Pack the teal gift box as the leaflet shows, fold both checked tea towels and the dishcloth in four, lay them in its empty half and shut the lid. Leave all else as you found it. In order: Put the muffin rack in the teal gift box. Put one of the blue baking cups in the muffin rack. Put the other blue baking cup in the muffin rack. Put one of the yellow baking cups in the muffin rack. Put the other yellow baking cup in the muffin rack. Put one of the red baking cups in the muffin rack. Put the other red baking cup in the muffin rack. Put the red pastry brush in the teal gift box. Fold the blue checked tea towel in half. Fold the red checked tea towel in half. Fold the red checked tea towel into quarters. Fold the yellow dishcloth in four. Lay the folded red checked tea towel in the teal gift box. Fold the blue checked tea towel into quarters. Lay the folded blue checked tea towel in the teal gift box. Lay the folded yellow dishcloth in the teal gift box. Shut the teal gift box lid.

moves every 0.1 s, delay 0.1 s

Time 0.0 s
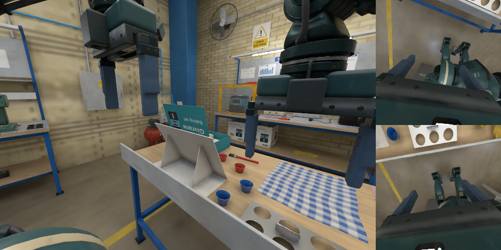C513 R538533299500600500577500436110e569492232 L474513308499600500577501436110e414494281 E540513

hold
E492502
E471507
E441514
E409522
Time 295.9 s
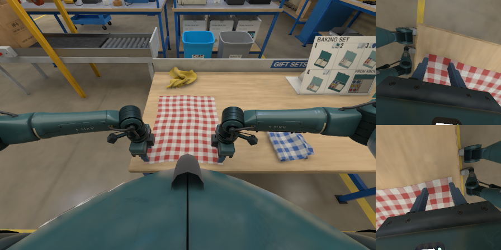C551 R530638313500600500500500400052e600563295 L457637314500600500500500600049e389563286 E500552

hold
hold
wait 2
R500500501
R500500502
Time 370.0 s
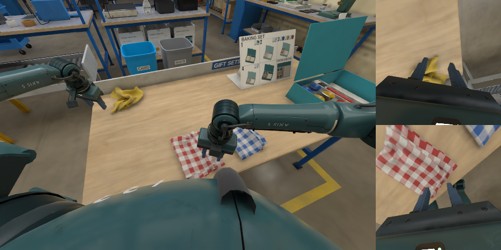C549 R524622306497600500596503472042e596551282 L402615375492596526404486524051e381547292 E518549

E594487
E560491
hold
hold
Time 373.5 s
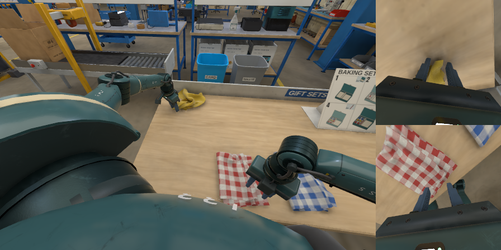C545 R553623290497600501577503436042e609553239 L477642416518597515436500577039e441563342 E541546

hold
hold
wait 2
L500500500500500500461
hold
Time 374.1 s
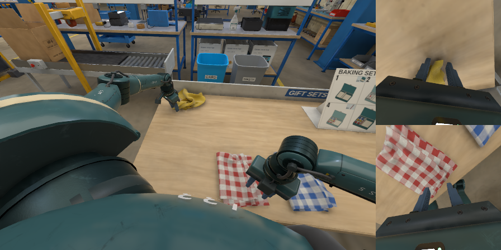C546 R553623289497600501577503436042e609553239 L477642416518597515436500577039e441563342 E541546

hold
hold
hold
hold
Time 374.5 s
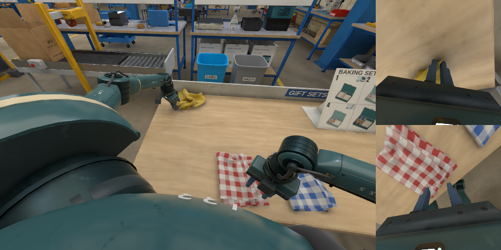C546 R553623289497600501577503436042e609553239 L477642416518597515436500577003e441563342 E541546

hold
hold
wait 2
L500496499
L499491499
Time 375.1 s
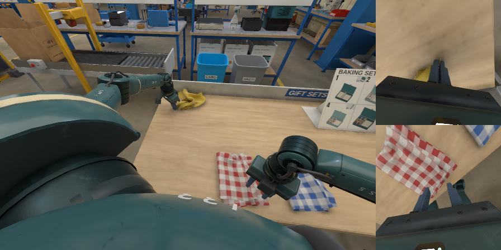C546 R553623289497600501577503436042e609553239 L477642416518597515436500577002e441563342 E541546

L499486498
L498483497
L498482496
L498483495
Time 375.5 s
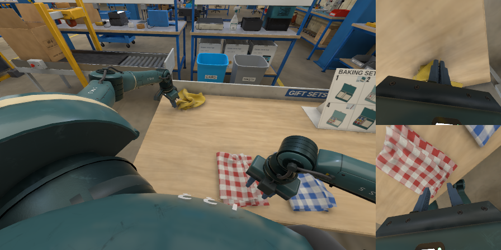C546 R553623289497600501577503436042e609553239 L476635415518597515436500577002e435559341 E541546

L498483494
L497484494
L496484493
L496484493
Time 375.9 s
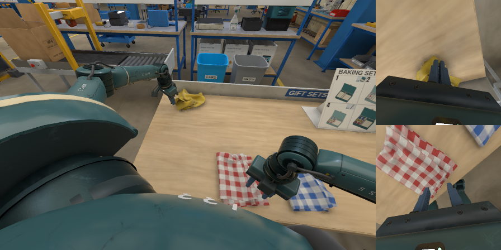C546 R553623289497600501577503436042e609553239 L475627412518597515436500577002e429555340 E541546

L497487494
L498492495
L499496497
hold
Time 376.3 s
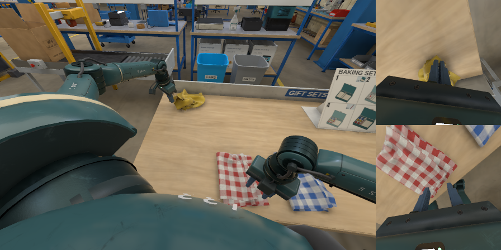C546 R553623289497600501577503436042e609553239 L474623410518597515436500577002e426553339 E541546

hold
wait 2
L500491497500501500500
L499481492501502500500
L498472488501503501500
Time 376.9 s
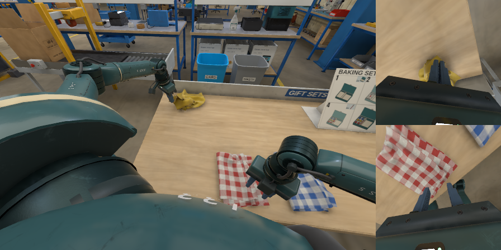C546 R553623289497600501577503436042e609553239 L474622409518597515436500577002e425552338 E541546

L497466485501503501500
L498464484501503501500
L498464483501504501500
L498464483501504501500
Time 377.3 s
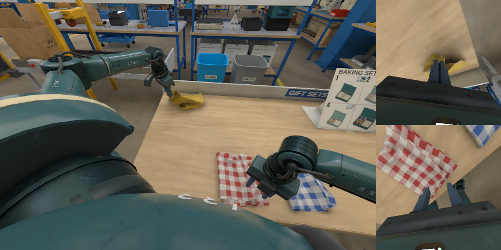C546 R553623289497600501577503436042e609553239 L473606402517597517440497580002e416547334 E541546

L497464482501503501500
L497465481501504501500
L498465481500506501500
L498465481499506502500
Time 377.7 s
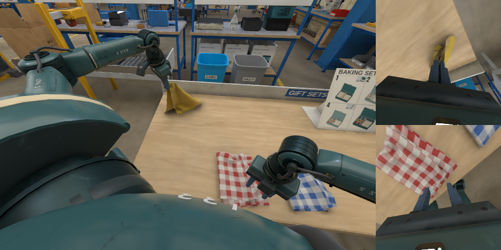C546 R553623289497600501577503436042e609553239 L472591394517597518445494583002e411544330 E541546

L497465480500506502500
L497466479500506502500
L497466479500505501500
L498466479500505501500
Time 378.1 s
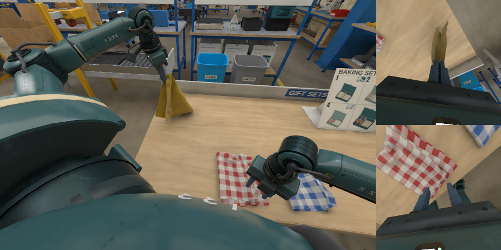C546 R553623289497600501577503436042e609553239 L471577387516597517452493587002e408542328 E541546

L498466478500506502500
L497467478500506502500
L497468477499506502500
L497469476500507501500
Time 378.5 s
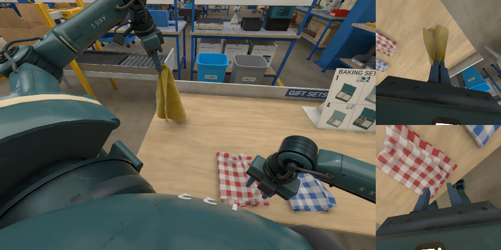C546 R553623289497600501577503436042e609553239 L470560376515598516460491591002e407540327 E541546

L497471477500507501500
L497478482500505501500
L499485487500504500500
L499488490500504500500
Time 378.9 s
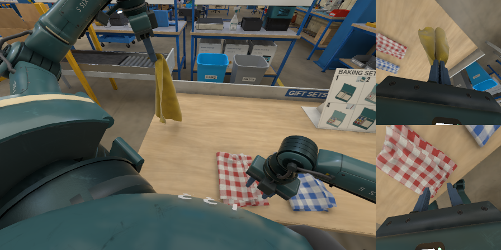C546 R553623289497600501577503436042e609553239 L469549367515598515468490594002e408539327 E541546

L499489490500504500500e500495499
L500489490500503500500e500493498
Re501500500 L500489490500503500500e497490496
L499490491500503500500e498491496
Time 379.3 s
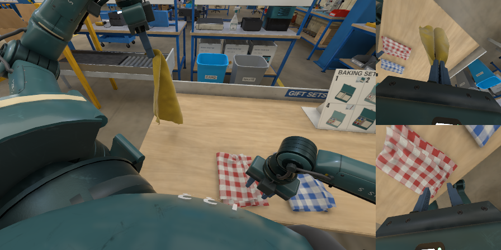C546 R553624290497600501577503436042e609553239 L468546363516598514472490596002e407538327 E541546

L499489490500504500500e498492496
L499490490500503500500e498492496
L499490491500503500500e497487494
L499490490500503500500e496486493
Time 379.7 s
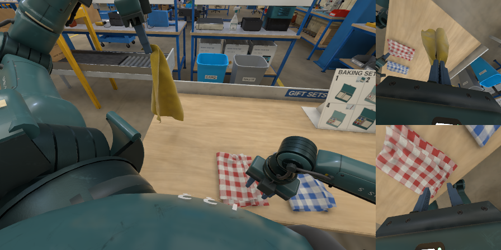C546 R553623289497600501577503436042e609553239 L468540359516598514477490597002e406533325 E541546

L498486487500504500500e496486493
L499489490e498491496
hold
hold
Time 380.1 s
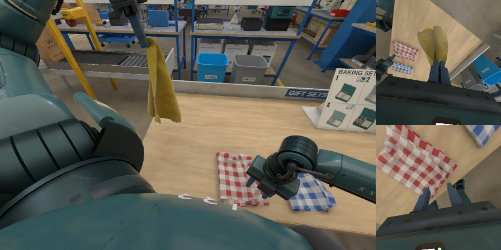C546 R553623290497600501577503436042e609553239 L468536355517598513481490598002e405529323 E541546

hold
hold
hold
hold
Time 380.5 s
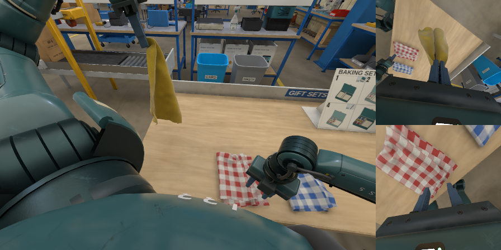C546 R553623289497600501577503436042e609553239 L468536355517598513481490598002e405529323 E541546

hold
hold
hold
hold
